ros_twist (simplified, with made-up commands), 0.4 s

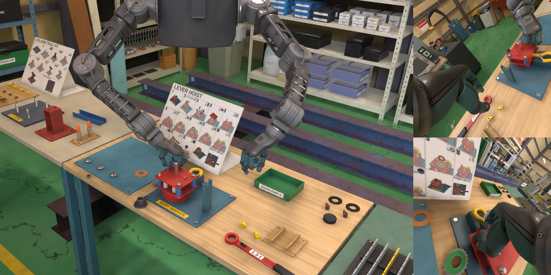R 438 -102 83, 0 1 -100, 6 100 1, 3, tips 18 35 105, 18 63 107, 6 43 70, -10 40 62. L 667 165 215, -1 0 -100, -32 95 1, 17, tips 15 -25 125, 15 -70 125, 6 -43 74, -10 -40 66. Base. Camera 1833 -68 947, -88 6 -46, 6 100 2

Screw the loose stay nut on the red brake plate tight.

right_twist: {linear: {x: -0.001, y: 0.000, z: 0.000}, angular: {x: 0.00, y: 0.00, z: -0.59}}
right_gripper: {position: 0.000}
right_thumb: {thumb_x: 0.000, thumb_y: 0.000, thumb_z: 0.000}
right_index: {index_x: 0.000, index_y: 0.000, index_z: 0.000}
right_middle: {middle_x: 0.000, middle_y: 0.000, middle_z: -0.008}
right_ring: {ring_x: 0.000, ring_y: 0.003, ring_z: -0.008}
left_twist: {linear: {x: 0.000, y: 0.000, z: 0.000}, angular: {x: 0.00, y: 0.00, z: 0.00}}
left_gripper: {position: 0.017}
left_thumb: {thumb_x: 0.000, thumb_y: 0.000, thumb_z: 0.000}
left_index: {index_x: 0.000, index_y: 0.000, index_z: 0.000}
left_middle: {middle_x: 0.000, middle_y: 0.000, middle_z: 0.000}
left_ring: {ring_x: 0.000, ring_y: 0.000, ring_z: 0.000}
cmd_vel: {linear: {x: 0.000, y: 0.000}, angular: {z: 0.000}}
